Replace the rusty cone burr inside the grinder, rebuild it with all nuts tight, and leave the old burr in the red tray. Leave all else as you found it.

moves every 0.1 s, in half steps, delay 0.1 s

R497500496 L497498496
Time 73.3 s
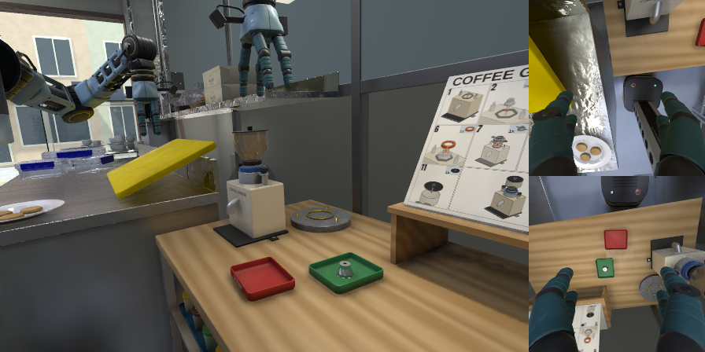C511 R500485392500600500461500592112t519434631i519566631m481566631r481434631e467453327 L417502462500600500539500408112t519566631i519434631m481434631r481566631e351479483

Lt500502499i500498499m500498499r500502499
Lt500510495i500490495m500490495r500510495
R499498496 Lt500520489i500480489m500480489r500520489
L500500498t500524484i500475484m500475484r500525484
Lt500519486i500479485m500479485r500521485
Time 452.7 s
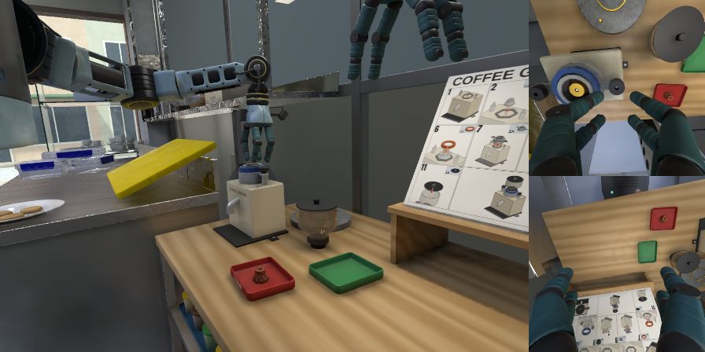C511 R543485347500600500463500593112t519434631i519566631m481566631r481434631e508453283 L493524447493600496543500410033t519525631i519476631m481476631r481524631e420475440

L519490483503464495500t500519500i500480500m500480500r500520500
L538486471505434493500t500530500i500469500m500469500r500531500
L553484463506408489500t500533500i500462499m500462499r500538499
L562486457504388487500t500534494i500465494m500464494r500536494
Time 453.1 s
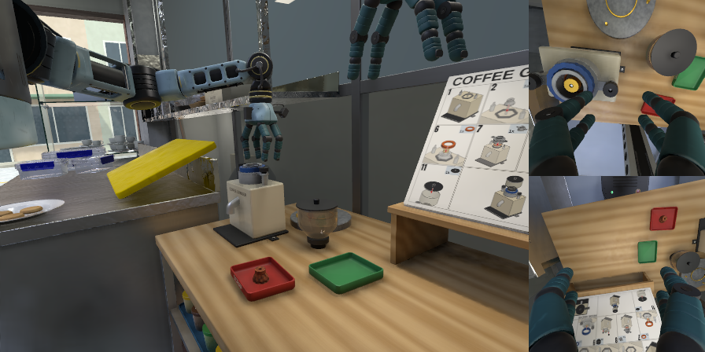C511 R543485347500600500463500593112t519434631i519566631m481566631r481434631e508453283 L500521442499600497576499435098t519558632i519443632m481443632r481557632e424476439

L562492457501378484500
L558500458499374484500t500512495m500487495
L554510461495374483500
L549518464491376481500
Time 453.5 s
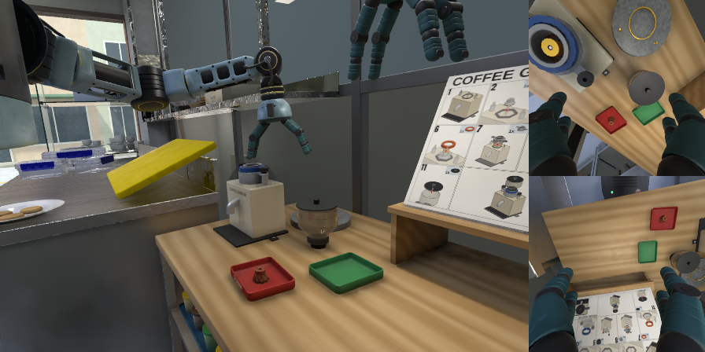C511 R543485347500600500463500593112t519434631i519566631m481566631r481434631e508453283 L510522436508600499600492496112t519575626i519426626m481426626r481574626e429478436

L545526466489378482500
L541536469487382482500i500499500
L541546469483386481500
L540556471478386479500
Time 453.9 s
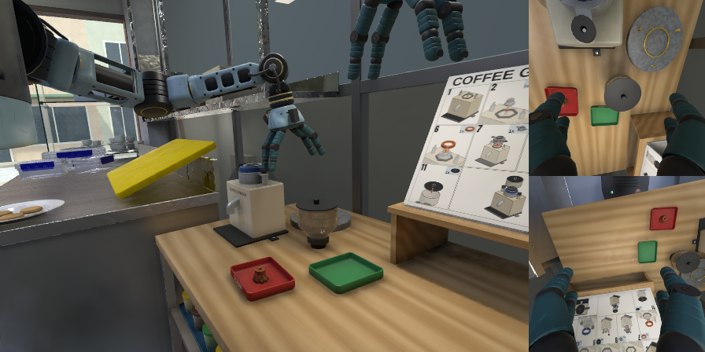C511 R543485347500600500463500593112t519434631i519566631m481566631r481434631e508453283 L518528431519598502575484564112t519575626i519425626m481425626r481575626e431482434

L536562474476384478500
L527564477472384478500
L517560483472392480500
L508546489475414484500
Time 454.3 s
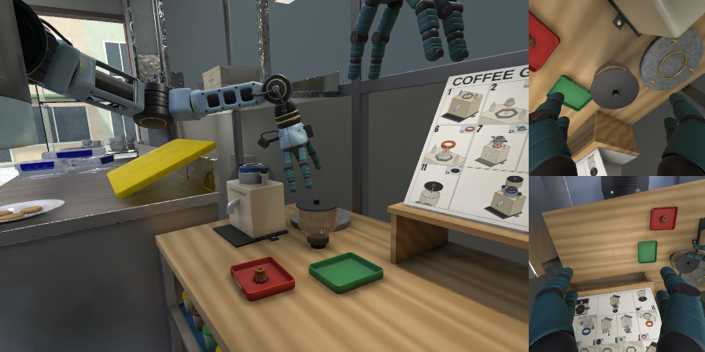C511 R544485347500600500463500593112t519434631i519566631m481566631r481434631e508453283 L524539427529596504515492599112t519575626i519425626m481425626r481575626e431489431

L503530493482440487500
L499516496490466491500
hold
hold
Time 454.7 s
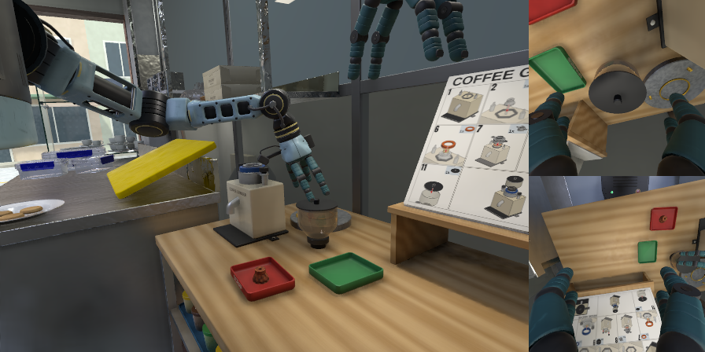C511 R543485347500600500463500593112t519434631i519566631m481566631r481434631e508453283 L525543427534594505486500599112t519575626i519425626m481425626r481575626e430492431

hold
L498498498
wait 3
L498498500
hold
hold
L498498498
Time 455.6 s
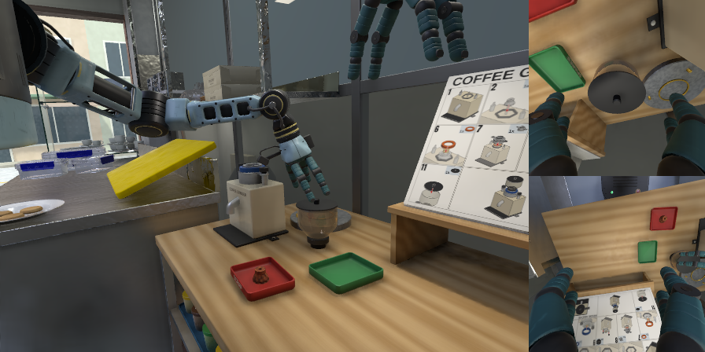C511 R543485347500600500463500593112t519434631i519566631m481566631r481434631e508453283 L525543427534594505486500599112t519575626i519425626m481425626r481575626e429492431

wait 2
L502518498
L508540499
L514562500
L518572501
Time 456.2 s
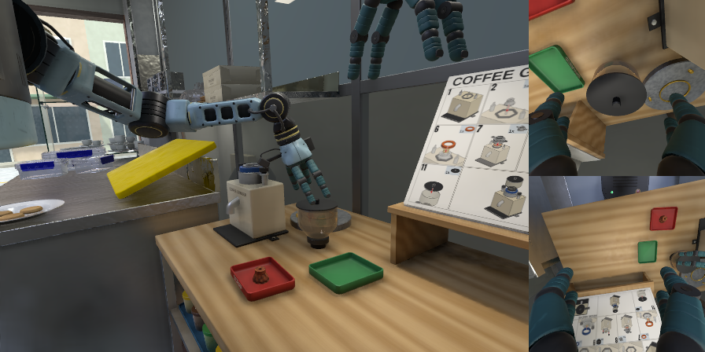C511 R543485347500600500463500593112t519434631i519566631m481566631r481434631e508453283 L526547427534594505487500599112t519575626i519425626m481425626r481575626e431494429

L518568501
L514558500
L506536499
L502516498
